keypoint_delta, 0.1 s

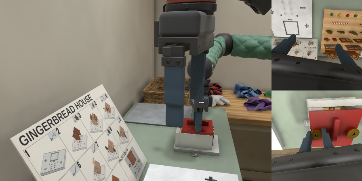R 215 357 847, 0 100 0, 7 0 100, 27. L 71 107 340, 0 100 0, -43 0 -90, 110. Base. Camera 453, 0 25 97, 100 2 0

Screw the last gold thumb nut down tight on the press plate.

R500500500499501485503501515 L500500500 B500500500
